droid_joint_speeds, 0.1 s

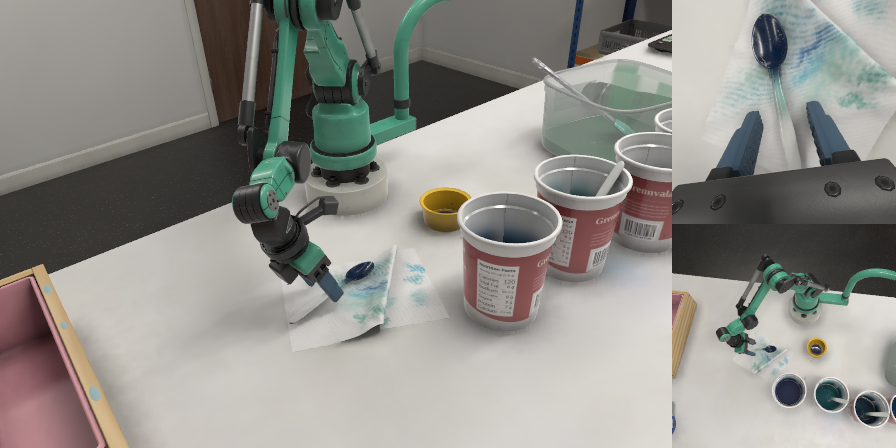R joints 51 42 144 14 112 35, 213 -194 890, -6 43 -90, 99 13 0, 38. Camera 737 -493 1370, -71 45 -54, 57 81 -8

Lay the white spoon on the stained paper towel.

[0.04, -0.51, -0.67, -0.01, 0.01, -0.04, 0.20]
